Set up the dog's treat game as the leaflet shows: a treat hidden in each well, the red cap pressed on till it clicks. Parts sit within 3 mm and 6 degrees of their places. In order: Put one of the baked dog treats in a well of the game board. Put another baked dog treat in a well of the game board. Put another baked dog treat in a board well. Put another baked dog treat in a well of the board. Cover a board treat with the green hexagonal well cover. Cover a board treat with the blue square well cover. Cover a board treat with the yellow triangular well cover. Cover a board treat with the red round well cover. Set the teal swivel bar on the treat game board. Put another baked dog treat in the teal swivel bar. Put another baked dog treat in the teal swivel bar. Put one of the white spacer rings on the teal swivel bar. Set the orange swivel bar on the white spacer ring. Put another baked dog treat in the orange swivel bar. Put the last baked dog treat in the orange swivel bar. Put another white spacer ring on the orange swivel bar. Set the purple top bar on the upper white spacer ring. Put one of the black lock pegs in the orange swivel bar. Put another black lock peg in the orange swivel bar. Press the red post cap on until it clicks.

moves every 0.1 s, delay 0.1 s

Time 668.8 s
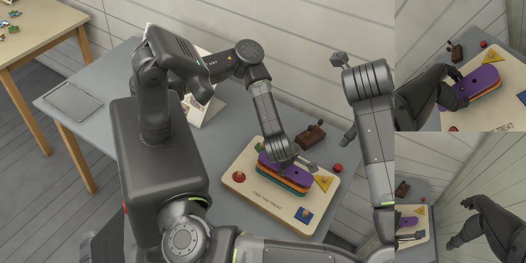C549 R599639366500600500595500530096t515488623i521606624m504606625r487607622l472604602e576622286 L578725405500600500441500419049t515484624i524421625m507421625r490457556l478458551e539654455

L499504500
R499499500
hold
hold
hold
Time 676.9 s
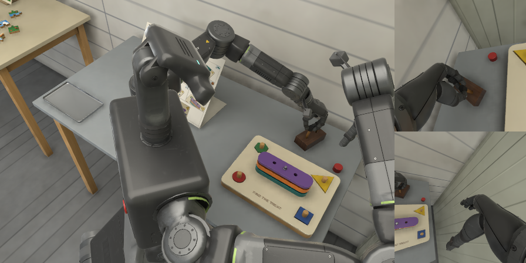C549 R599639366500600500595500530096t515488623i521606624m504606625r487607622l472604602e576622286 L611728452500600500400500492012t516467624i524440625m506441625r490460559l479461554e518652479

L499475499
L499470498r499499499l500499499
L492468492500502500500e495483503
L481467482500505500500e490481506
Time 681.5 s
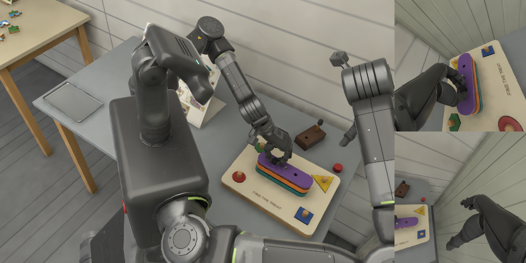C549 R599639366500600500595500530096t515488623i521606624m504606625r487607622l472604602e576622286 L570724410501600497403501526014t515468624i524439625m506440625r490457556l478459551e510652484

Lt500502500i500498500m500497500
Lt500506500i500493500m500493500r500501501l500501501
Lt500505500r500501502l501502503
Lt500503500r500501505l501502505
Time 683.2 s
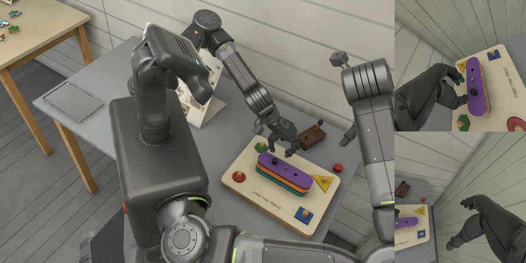C549 R599639366500600500595500530096t515488623i521606624m504606625r487607622l472604602e576622286 L575714415501600497403501526032t515476624i524430625m507430625r490460566l478461559e508646485

L542494539501500500500
L542498540
L542499540501500500500
L541499539e512501494
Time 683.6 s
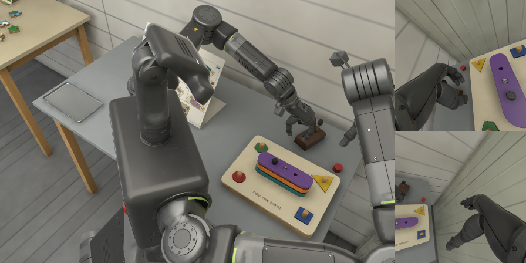C549 R599639366500600500595500530096t515488623i521606624m504606625r487607622l472604602e576622286 L592712431500600498403501526032t515476624i524430625m507430625r490460566l478461559e508643485

L541499539e516503491
L542498539502500499500e519508489
L541499538e519512488
L539499536e523514485
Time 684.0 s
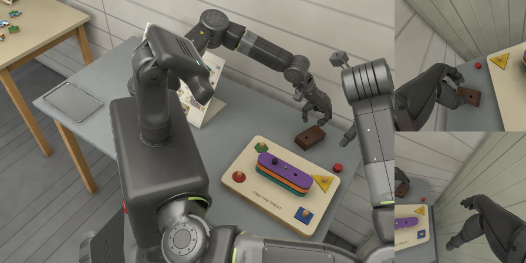C549 R599639366500600500595500530096t515488623i521606624m504606625r487607622l472604602e576622286 L609712447500600499403500526032t515476624i524430625m507430625r490460566l478461559e513644482

L533499532501500500500e522512484
L524499524
L515499515
hold
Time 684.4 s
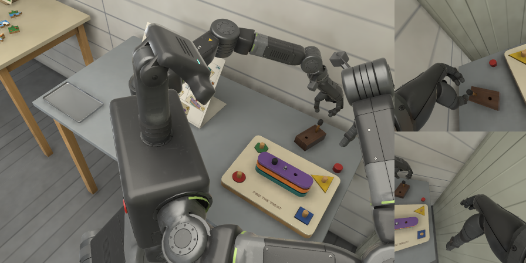C549 R599639366500600500595500530096t515488623i521606624m504606625r487607622l472604602e576622285 L621712459499600499403499526032t515476624i524430625m507430625r490460566l478461559e522649476

hold
hold
hold
hold
L500498500
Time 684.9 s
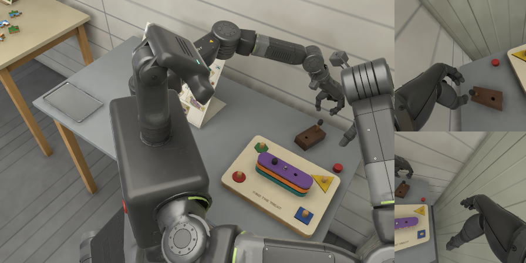C549 R599639366500600500595500530096t515488623i521606624m504606625r487607622l472604602e576622285 L622712460500600500403500526032t515476624i524430625m507430625r490460566l478461559e523650475

hold
hold
hold
L499511500
L499524500
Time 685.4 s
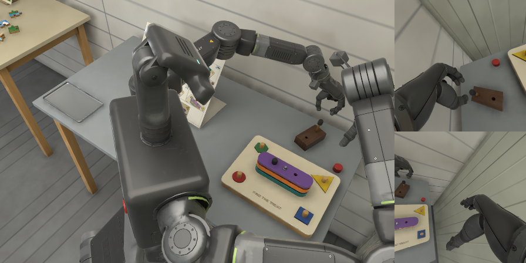C549 R599639366500600500595500530096t515488623i521606624m504606625r487607622l472604602e576622285 L622712460500600500403500526032t515476624i524430625m507430625r490460566l478461559e523650475

L499532500
L500529499
L499523499
L499516499
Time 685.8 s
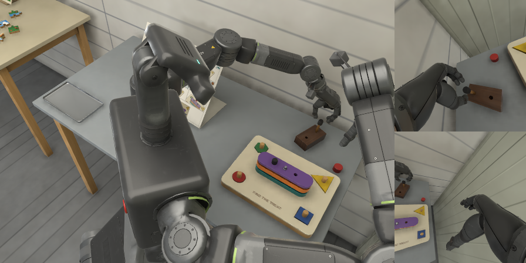C549 R599639366500600500595500530096t515488623i521606624m504606625r487607622l472604602e576622285 L622724460499600500403499526032t515476624i524430625m507430625r490460566l478461559e524656474

L499507500
hold
hold
Lt500498500i500503500m500503500
Lt500495500i500505500m500505500
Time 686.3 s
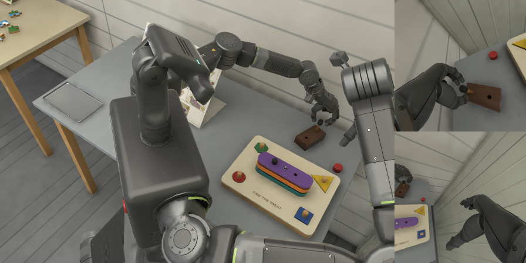C549 R599639366500600500595500530096t515488623i521606624m504606625r487607622l472604602e576622285 L622728460500600500403500526032t515476624i524430625m507430625r490460566l478461559e524659473

Li500505500m500505500
Lt500496500i500505500m500505500
Lt500496500i500505500m500505500
Li500505500m500505500
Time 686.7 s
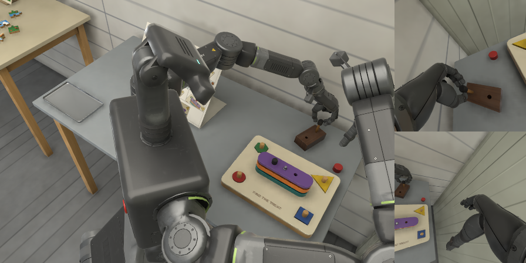C549 R599639366500600500595500530096t515488623i521606624m504606625r487607622l472604602e576622285 L622728460500600500403500526021t515471624i524436626m506436625r490460566l478461559e524659473

Lt500497500i500506500m500505500
Lt500496500i500506500m500505500
Lt500497499i499502499m500501499
Lt501491497i499502498m500502498r500500498l501500498
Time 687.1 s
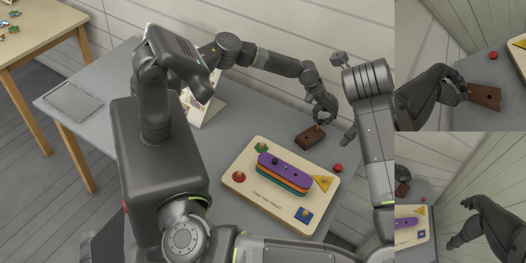C549 R599639366500600500595500530096t515488623i521606624m504606625r487607622l472604602e576622285 L622727460500600500403500526014t515470625i525441626m507441626r490460566l478461559e524659473

Lt502486495i498504497m499504497r500500497
Li499506498m499506498l501499497
Li499508498m499506498r500500497
Lt501489497r500500497l501500498
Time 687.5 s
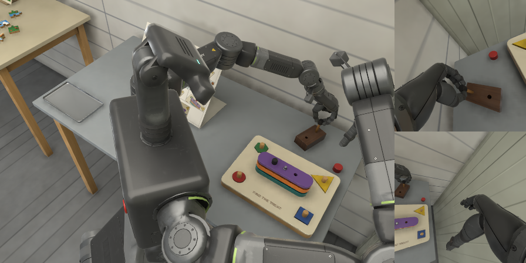C549 R599639366500600500595500530096t515488623i521606624m504606625r487607622l472604602e576622285 L622728461500600500403500526012t515467623i524439625m506440625r490460563l479460557e524659473

Ll500500498
Lr500500497l500500498
hold
Lr500500497l500499498
L499493499
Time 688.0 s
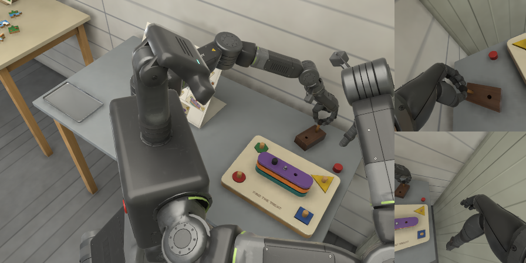C549 R599639366500600500595500530096t515488623i521606624m504606625r487607622l472604602e576622285 L622728460500600500403500526012t515468624i524440625m506441625r491460559l479460554e524659473

L499484499e501489501
L499474499r499499499l500499498
L498470499
L494468490
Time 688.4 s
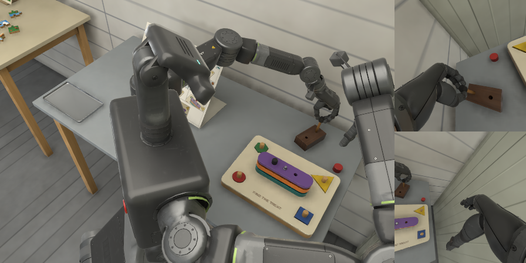C549 R599639366500600500595500530096t515488623i521606624m504606625r487607622l472604602e576622286 L622722460500600500403500526012t515468624i524440625m506441625r490459558l479459552e524655474

L486467477r500499499
L478470463
L472476454e488473508
L469481449t501488497r500498499e491474504
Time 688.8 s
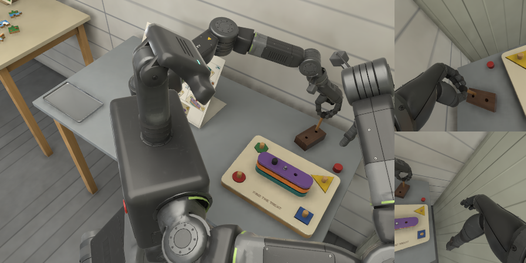C549 R599639366500600500595500530096t515488623i521606624m504606625r487607622l472604602e576622286 L618710453500600500403500526012t515467624i524440625m506441625r490458556l478458551e520647477

L468484448e494477501
L469485448e498481498
L469487448e501482495
L469484447
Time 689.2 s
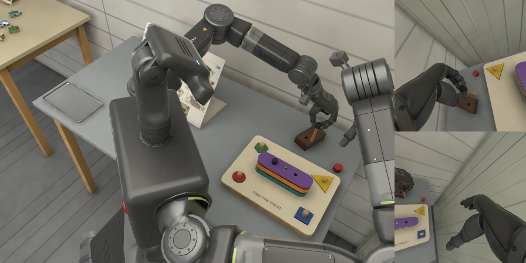C549 R599639366500600500595500530096t515488623i521606624m504606625r487607622l472604602e576622286 L606704432500600501403500526012t515467624i524440625m506441625r490457556l478458551e517637478

L468486448
L469488449
L470492451
L475498459
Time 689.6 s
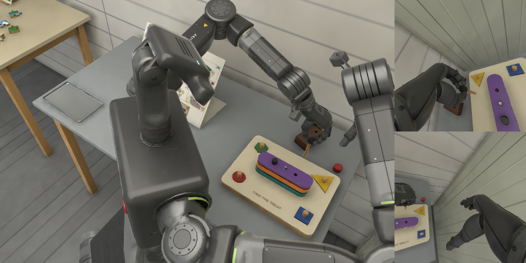C549 R599639366500600500595500530096t515488623i521606624m504606625r487607622l472604602e576622286 L594699412500600500403500526012t515467624i524440625m506441625r490457556l478458551e519631475

L483507472e511498490
L491510485
L496506495
hold
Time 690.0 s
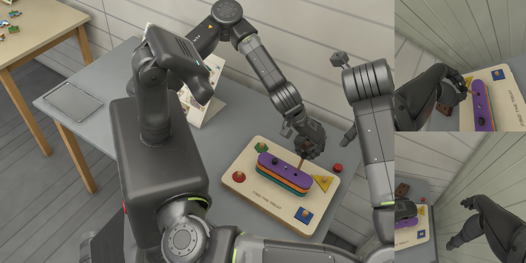C549 R599639366500600500595500530096t515488623i521606624m504606625r487607622l472604602e576622286 L587700399500600500403500526012t515467624i524440625m506441625r490457556l478458551e523630471

hold
L499499500
L499500500
L499505500
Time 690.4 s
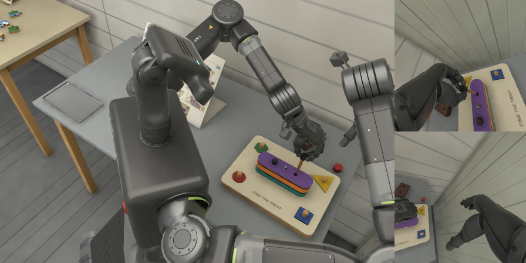C549 R599639366500600500595500530096t515488623i521606624m504606625r487607622l472604602e576622286 L587701399500600500403500526012t515467624i524440625m506441625r490457556l478458551e524630471

L499510500499500500500
L499512500
L499511500
L499511500
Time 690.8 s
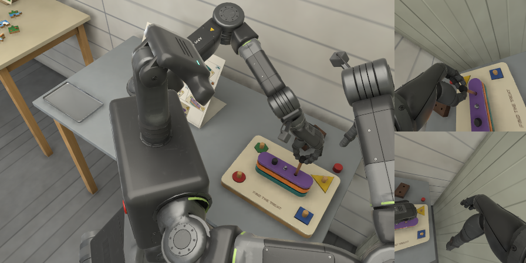C549 R599639366500600500595500530096t515488623i521606624m504606625r487607622l472604602e576622286 L587705399500600499403500526012t515467624i524440625m506441625r490457556l478458551e524633471

L499513500
L499515500
L499516500
L499516500e504509498
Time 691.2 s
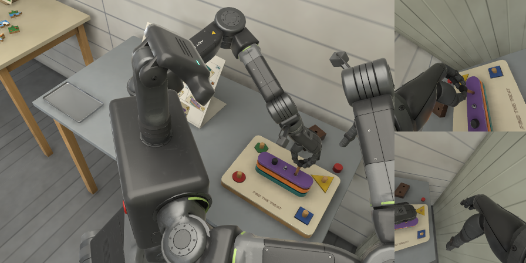C549 R599639366500600500595500530096t515488623i521606624m504606625r487607622l472604602e576622286 L587711399500600499403500526012t515467624i524440625m506441625r490457556l478458551e525637471

L499516500e503508499
L499516499
L498517499
L499513500
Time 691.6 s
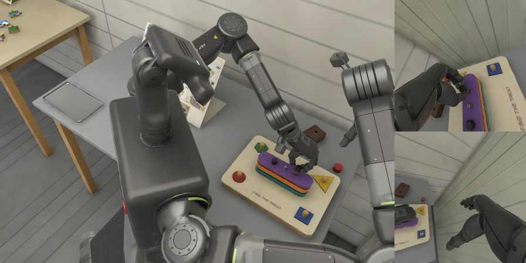C549 R599639366500600500595500530096t515488623i521606624m504606625r487607622l472604602e576622286 L587718399499600499403500526012t515467624i524440625m506441625r490457556l478458551e527641471

L499511500
L499509500
L499508500
L499505500t500488496i498508497m501505498
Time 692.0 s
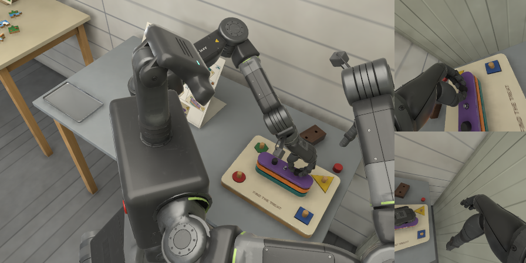C549 R599639366500600500595500530096t515488623i521606624m504606625r487607622l472604602e576622286 L587723399500600499403500526012t515467624i524440625m506441625r490457556l478458551e527645470

hold
hold
hold
Lt501494498i499504499m500502499
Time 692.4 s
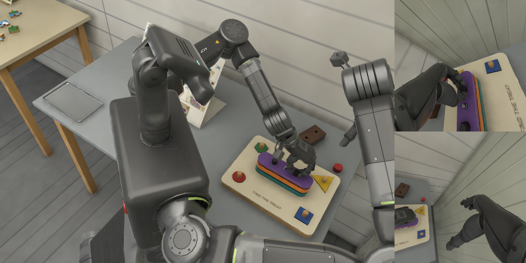C549 R599639366500600500595500530096t515488623i521606624m504606625r487607622l472604602e576622286 L587724399500600499403500526012t514468624i524441625m507441625r490457556l478458551e528646470

Lt501500500i500499500m499500500
Lt500501500m500499500
Lt500501500i500498500m500498500
Lt500502500i500498500m500498500
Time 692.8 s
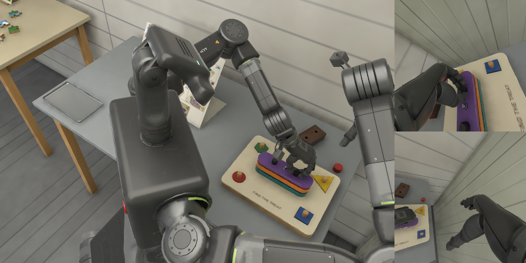C549 R599639366500600500595500530096t515488623i521606624m504606625r487607622l472604602e576622286 L587724399500600499403500526015t514469624i524439625m506440625r490457556l478458551e528646470

Lt500502500i500497500m500497500
Lt500506500i500494500m500493500r500502504l500501503
Lt501504500i500494500r500501503
Lr500502507l500502506
Lr500501504
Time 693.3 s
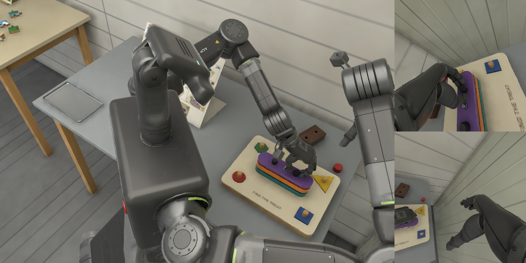C549 R599639366500600500595500530096t515488623i521606624m504606625r487607622l472604602e576622286 L587724399500600499403500526026t514474624i524434625m507433625r490458558l478459553e528646470

Lr500500504l500500503
Lr500500502l501500502
Lr500500502
Ll501501502
Lr500500502
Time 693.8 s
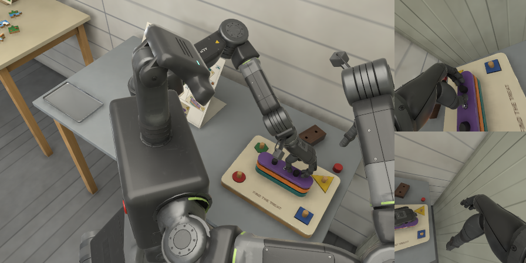C549 R599639366500600500595500530096t515488623i521606624m504606625r487607622l472604602e576622286 L587724399500600499403500526028t515475624i524432625m507432625r490459565l479461559e528646470

L499498500t500503500i499497500m500497500r500501501
L499488500t500508500i499492500m500492500r500501501
L502478501e498484500
L515477507500495500500i500495500e501484498
L530485513500491500500e505490493
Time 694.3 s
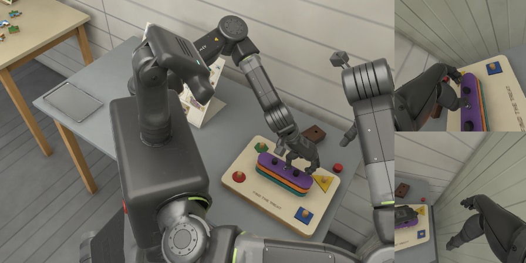C549 R599639366500600500595500530096t515488623i521606624m504606625r487607622l472604602e576622286 L588718399500600499403500526042t515482624i523425625m507424625r490460566l479461559e527643471

L541499518500487500500e511500487
L547509521500486500500
L547517521501485500500
L547519521501485500500
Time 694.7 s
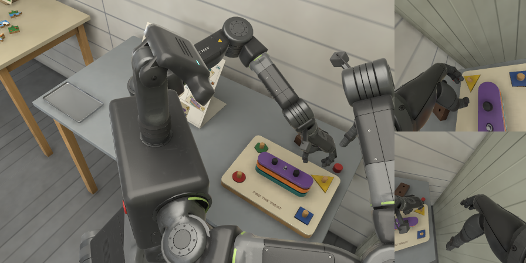C549 R599639366500600500595500530096t515488623i521606624m504606625r487607622l472604602e576622286 L604719407499600499400499508044t515483624i523424625m507424625r490460566l479461559e531642467

L546519520501485499500e518518477
L545520521500486499500e519520474
L543519520501486499500e517520472
L540517518501487499500e516521470
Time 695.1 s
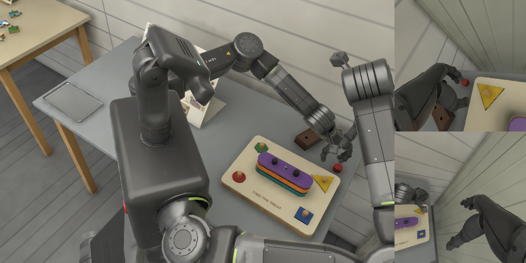C549 R599639366500600500595500530096t515488623i521606624m504606625r487607622l472604602e576622286 L623727416499600499401499488044t515483624i523424625m507424625r490460566l479461559e538649458

L532513514501490499500
L522510510500493499500
L511505506500496499500
hold
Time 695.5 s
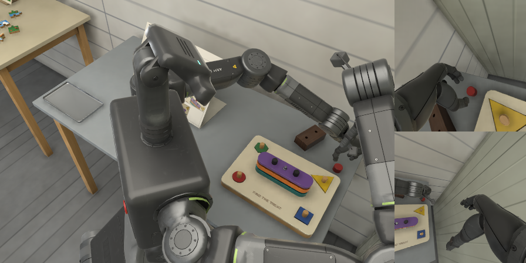C549 R600639366500600500595500530096t515488623i521606624m504606625r487607622l472604602e576622286 L635733421499600500403499475044t515483624i523424625m507424625r490460566l479461559e543656448

hold
hold
hold
L500511500
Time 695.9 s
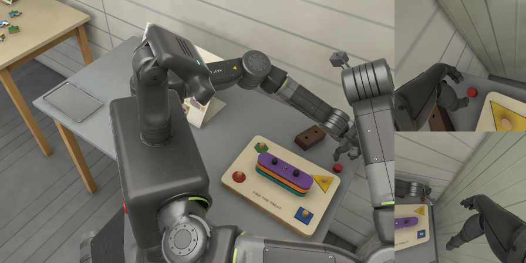C549 R599639366500600500595500530096t515488623i521606624m504606625r487607622l472604602e576622285 L635733421499600500403499475044t515483624i523424625m507424625r490460566l479461559e544657447

L500524501
L499532500
L499529500
L498523500500500499500
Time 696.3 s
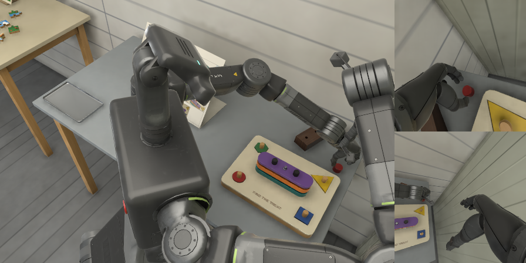C549 R599639366500600500595500530096t515488623i521606624m504606625r487607622l472604602e576622285 L636743421499600500403499475044t515483624i523424625m507424625r490460566l479461559e544663444

L498515501
L499507500
hold
L499499500
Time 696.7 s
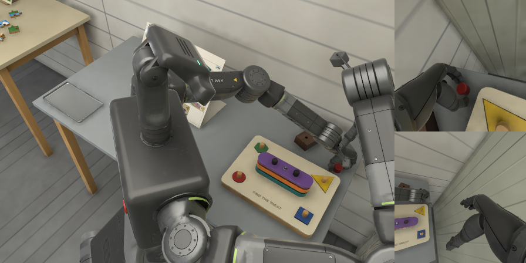C549 R599639366500600500595500530096t515488623i521606624m504606625r487607622l472604602e576622285 L636748421500600500403500475044t515483624i523424625m507424625r490460566l479461559e544668442

Lt500497500i500503500m500503500
Lt500492500i500508500m500508500
Lt500488500i500512500m500512500
Lt500489500i500512500m500512500
Lt500491500i500505500m500505500
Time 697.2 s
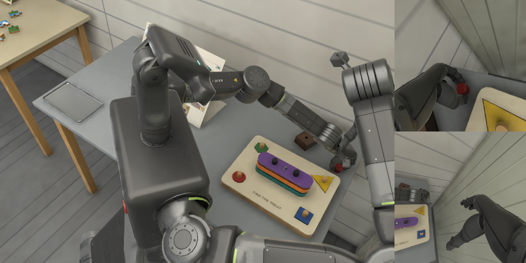C549 R599639366500600500595500530096t515488623i521606624m504606625r487607622l472604602e576622285 L636748421500600500403500475027t515475624i524432626m507432626r490460566l479461559e544668442

Lt500498499i500501499m500501499
Lt501493498i499502499m500502498r500500498l500499499
Lt501491497i499504498m499504497r500500497l501500497
Lm499504498
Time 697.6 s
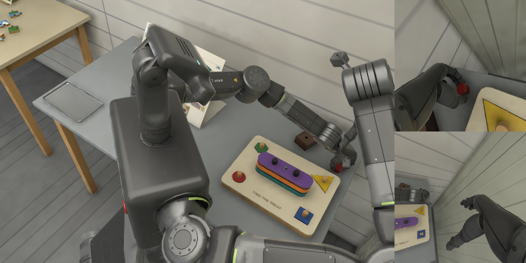C549 R599639366500600500595500530096t515488623i521606624m504606625r487607622l472604602e576622286 L636748421500600500403500475026t515474624i524433626m507433625r490460565l479461559e544668442

Lt501490498i499506499m500506499r500500497l501500497
Lr500500497
Ll500500498
Lr500500497l500500498
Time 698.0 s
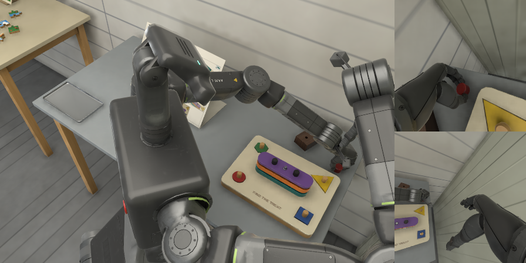C549 R599639366500600500595500530096t515488623i521606624m504606625r487607622l472604602e576622286 L636748421500600500403500475025t515474624i524434626m506434626r490460561l479461555e544668442

hold
Lr500499497l500499498
hold
L498499501
Lt500490498r499499499l500499499
hold
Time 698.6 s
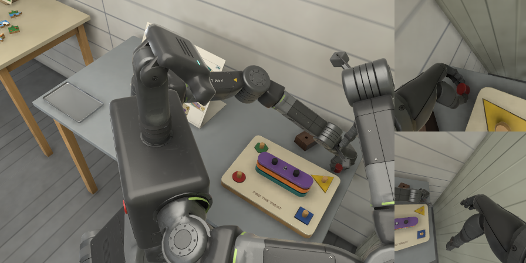C549 R599639366500600500595500530096t515488623i521606624m504606625r487607622l472604602e576622286 L636748421500600500403500475025t515474624i524434626m507434626r491459558l479460552e544668442

hold
L499491500r500499499l500499499e502492500
L497482500
L488471497500499500500
L476466494500498500500
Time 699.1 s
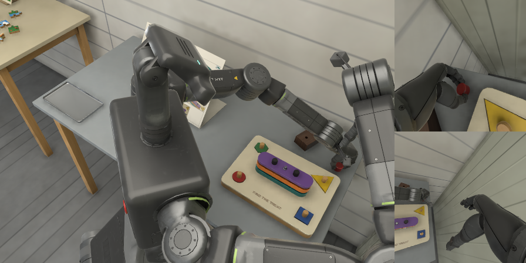C549 R599639366500600500595500530096t515488623i521606624m504606625r487607622l472604602e576622286 L636745421500600500403500475025t515474624i524434626m507434626r490458556l478458551e544665443

L464463490500497500500
L456465489500496500500e488467527
L451467487500496501500e487469524
L450469486500496501500e487472520
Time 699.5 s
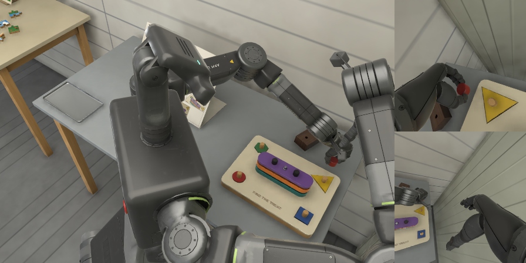C549 R599639366500600500595500530096t515488623i521606624m504606625r487607622l472604602e576622285 L623732418501600500404501471025t515474624i524434626m507434626r490458556l478458551e540653454

L450471485500496501500e488477516
Re500500501 L449471486500495501500e488478515
L448471486500495501500e488479512
L448473486500496501500e490482509
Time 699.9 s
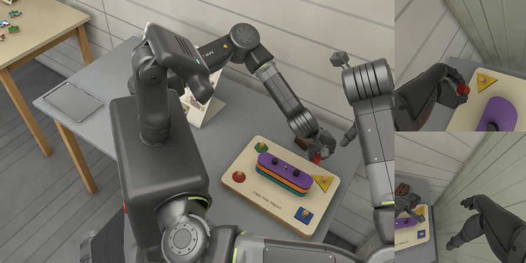C549 R599639366500600500595500530096t515488623i521606624m504606625r487607622l472604602e576621285 L604720412501600500406501465025t515474624i524434626m507434626r490458556l478458551e535642462

L450475486500496501500e492481505
L454481487500496501500
L465493490500497501500
L478503493500498501500
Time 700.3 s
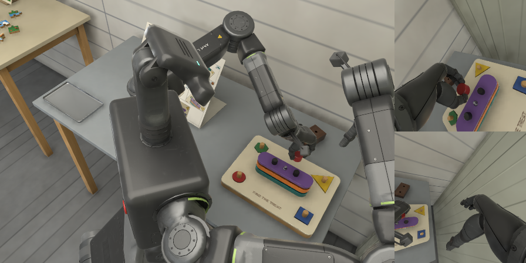C549 R599639366500600500595500530096t515488623i521606624m504606625r487607622l472604602e576622286 L584711406501600500408501460025t515474624i524434626m507434626r490458556l478458551e531635465

L489506497
hold
hold
hold
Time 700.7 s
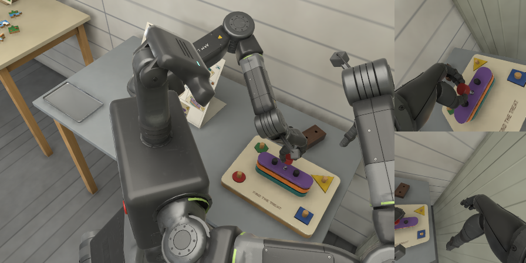C549 R599639366500600500595500530096t515488623i521606624m504606625r487607622l472604602e576622286 L579712405500600500409500458025t515474624i524434626m507434626r490458556l478458551e531636464

L499510500500500499500
L499520500501500499500
L499522500501500499500
L500515500
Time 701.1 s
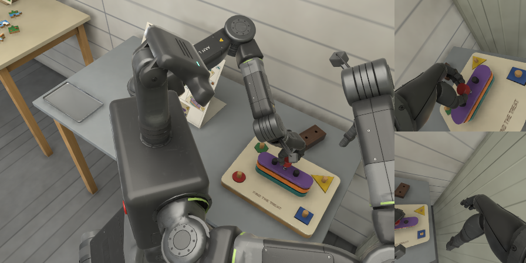C549 R599639366500600500595500530096t515488623i521606624m504606625r487607622l472604602e576622286 L579717405500600501409501458025t515474624i524434626m507434626r490458556l478458551e532639464

L499509500
L499506500e502503497
L499503500e501499499
L499501500
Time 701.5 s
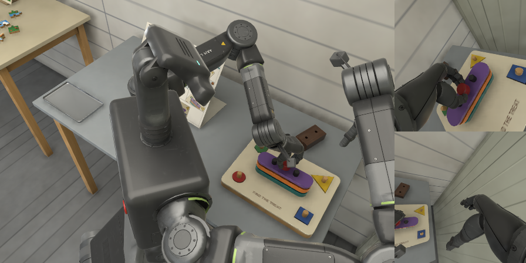C549 R599638366500600500595500530096t515488623i521606624m504606625r487607622l472604602e576622286 L579721405501600501409502458025t515474624i524434626m507434626r490458556l478458551e533642463

hold
hold
hold
L499501500t501482495i499509498m499509496l500500501
L499504500t503471489i498514495m499514493r500500501
